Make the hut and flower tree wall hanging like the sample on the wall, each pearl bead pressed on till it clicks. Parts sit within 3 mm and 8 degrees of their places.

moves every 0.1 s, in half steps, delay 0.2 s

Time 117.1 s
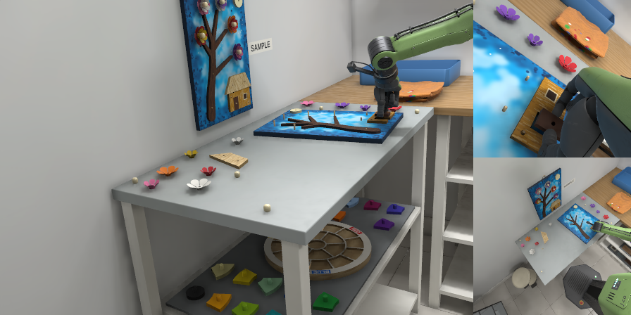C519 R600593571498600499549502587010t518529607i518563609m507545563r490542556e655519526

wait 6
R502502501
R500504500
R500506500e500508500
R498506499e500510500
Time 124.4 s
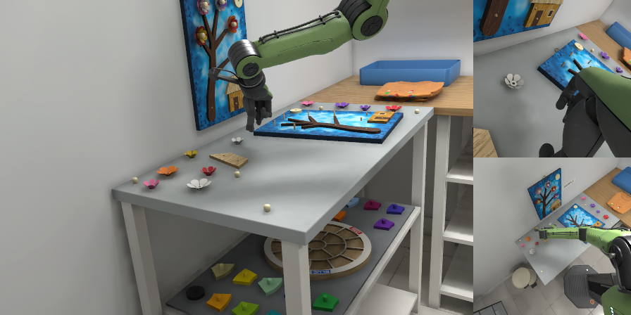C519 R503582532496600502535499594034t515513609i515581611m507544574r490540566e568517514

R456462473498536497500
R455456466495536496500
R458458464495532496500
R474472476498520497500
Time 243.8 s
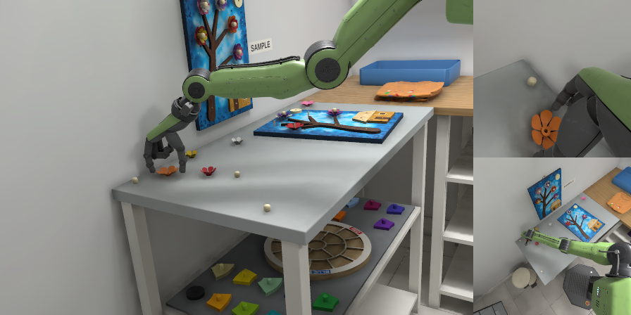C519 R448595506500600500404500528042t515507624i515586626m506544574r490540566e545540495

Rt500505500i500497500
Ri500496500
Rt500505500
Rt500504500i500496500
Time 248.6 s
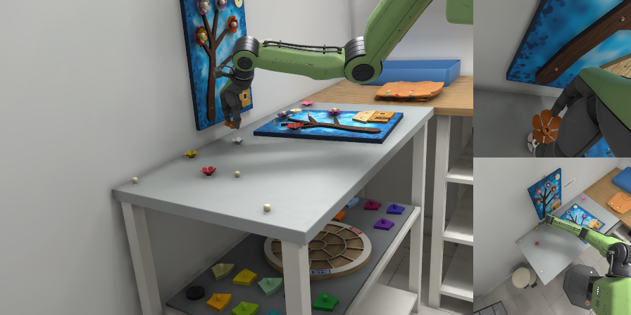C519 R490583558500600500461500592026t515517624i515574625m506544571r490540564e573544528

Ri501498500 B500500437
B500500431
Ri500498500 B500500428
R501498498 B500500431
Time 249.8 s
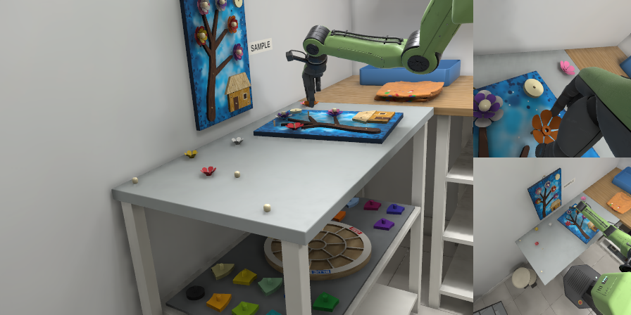C519 R551583602499600500504500600026t515517624i515574625m506544571r490540564e615544540

Rt499502500
hold
Rt500502500
Ri500498500
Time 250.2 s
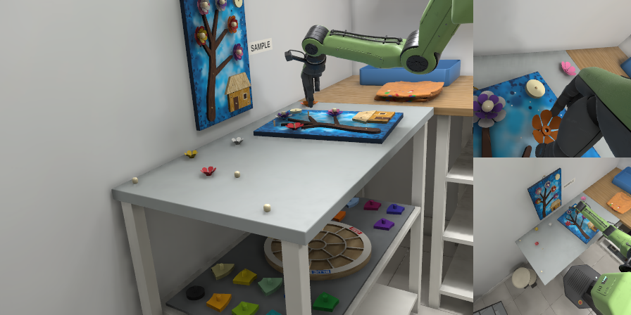C519 R550583602499600499504501600026t515517624i515574625m506544571r490540564e614544540

R500500500500500500500
hold
Rt500503500i500497500
R497506503499502502500
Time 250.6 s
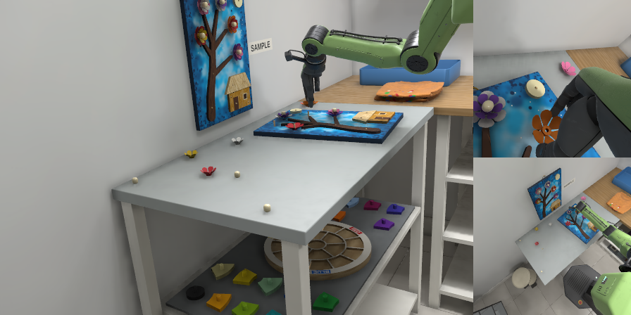C519 R551583602499600499504501600026t514518624i515574625m506544571r490540564e614544540

R493512508497502501500
R493514508497502501500
R496510505
R499506502
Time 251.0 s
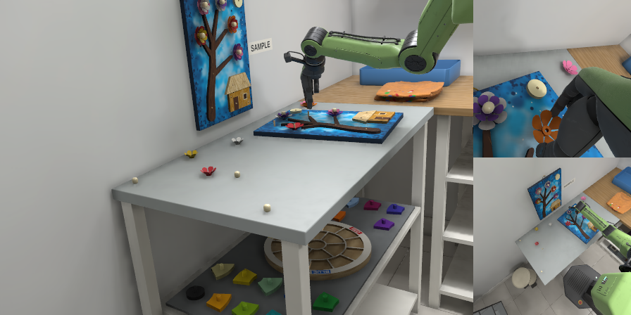C519 R550585603499600498505502600025t514518624i515573626m506543571r490540564e613544540

R500502500
hold
hold
R500502500
R501512498e502514501
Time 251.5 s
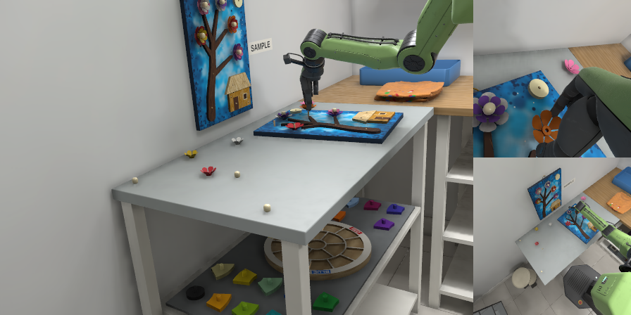C519 R549586604498600498505502600025t514518624i515573626m506543571r490540564e612544540

R501524498e502526501
R500524500500498500500e500526500
R497512501e500512500
hold
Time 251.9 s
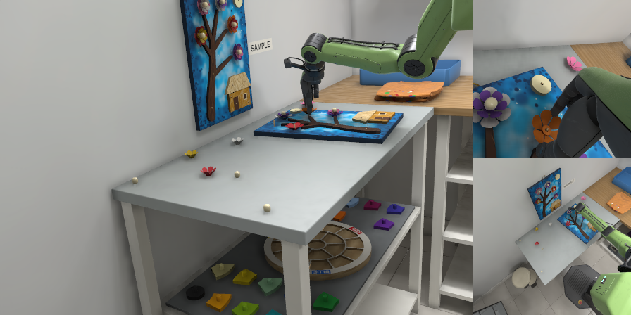C519 R550589603498600498505502600025t514518624i515573626m506543571r490540564e612547540

hold
hold
hold
Rt500501500i500499500
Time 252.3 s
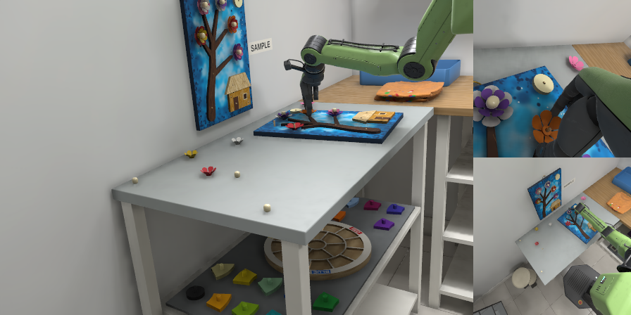C519 R549590604498600498504502600025t514518624i515573626m506543571r490540564e612548540

Rt500501500i500499500
Rt500499500i500501500
Rt500497500i500503500
Rt500496500i500504500
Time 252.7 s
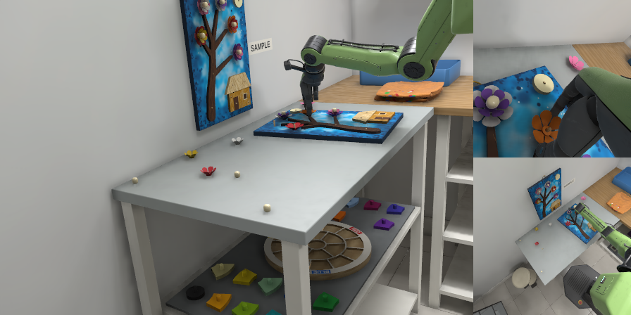C519 R549590604498600498504502600025t514518625i515573626m506543571r490540564e612548540

Rt500493500i500508500m500500501
Rt500491500i500511500m500500502r500500501
Rt501493500i500508500m500500502r500500502
Rm500500502
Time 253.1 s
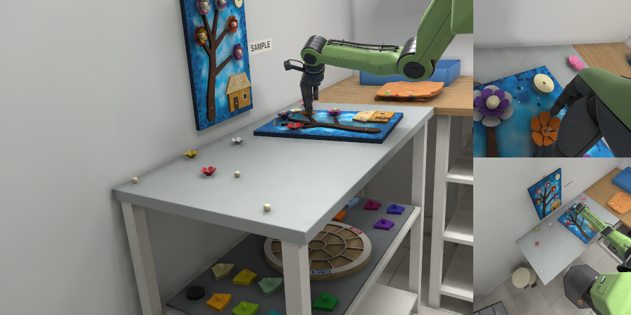C519 R549590604498600498504502600034t514513625i515580626m506543572r490540564e612548540

hold
R501492498500502500500
R501478498500506500500
R494458492
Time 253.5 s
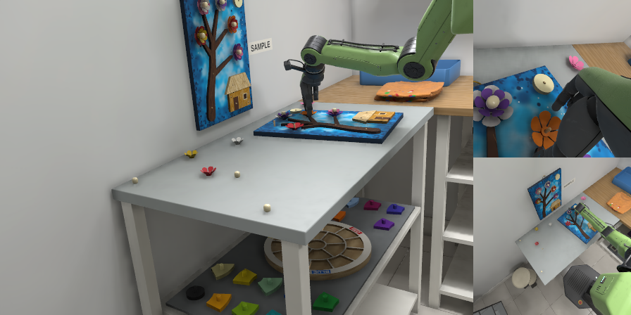C519 R549590604498600498504502600042t515507625i515586626m506543574r490540566e612548540

R479440479499498497500
R465432464497488497500t500505500i500495500
R455440450497478497500i500492500
R451452443497472497500i500497500
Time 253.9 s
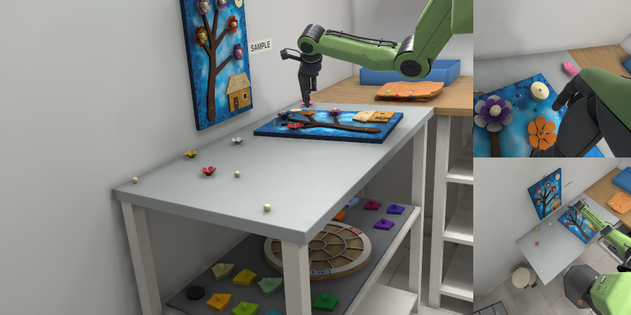C519 R548582601499600498506502600042t515507625i515586626m506543574r490540566e611547541

R454466441499468497500t500504500i500496500
R455478444499468497500
R457488444498468499500t500503500
R456498446500468500500i500497500r500500499
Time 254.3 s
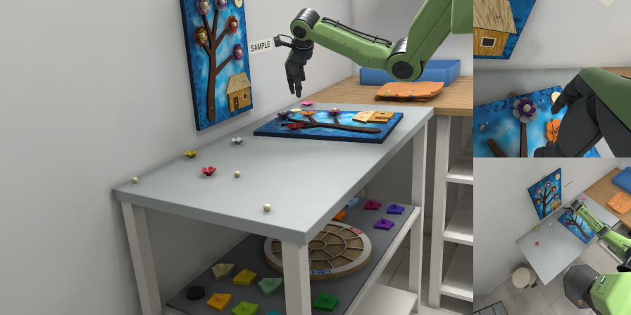C519 R538572590501600496487504599034t515512625i515580626m506543574r490540566e605548538

R458508447500466500500i500500499r500500501
R460514447500466500500
R460522447502468501500i500501500r500500501
R461532446501468503500
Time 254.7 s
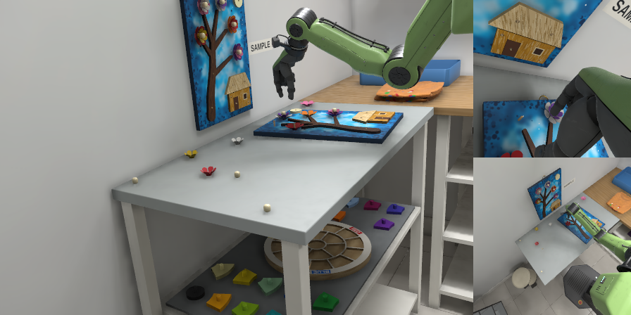C519 R530571579503600496463504593030t515515625i515577626m506543574r490540565e601551532

R461540444501468503500
R462548442503468503500
R464556442503468505500
R471552451503476505500
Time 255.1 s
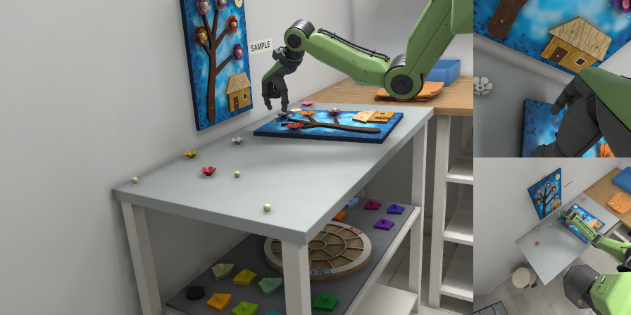C519 R521578566502600498439503579030t515515625i515578626m506543574r490540567e599556524

R486528472501488503500
hold
hold
R498500499
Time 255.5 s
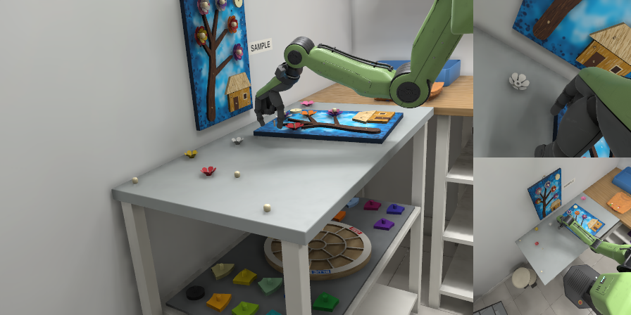C519 R516586559500600500429500570030t515515625i515578626m506543574r490540567e599560516

B500500503
B500500513
R500500500500500500500 B500500529
R499500497 B500500545
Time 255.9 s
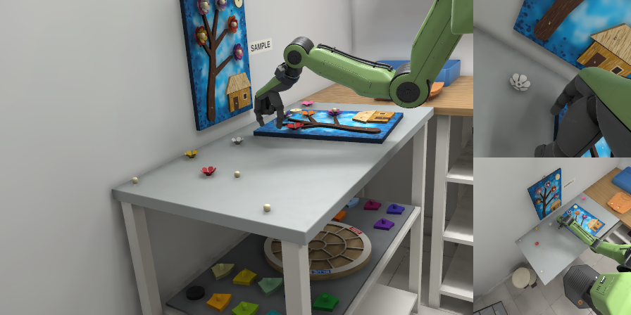C519 R515586558500600500428500569030t515515625i515578626m506543574r490540567e599560516

R497500497 B500500558
B500500566
B500500572
B500500572
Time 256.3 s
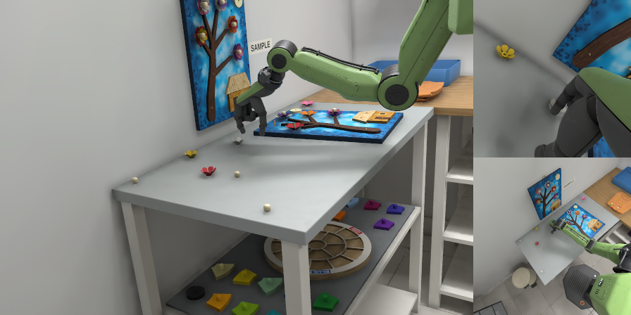C519 R502586545500600500421500561030t515515625i515578626m506543574r490540567e590560512

B500500569
B500500562
B500500551
B500500538
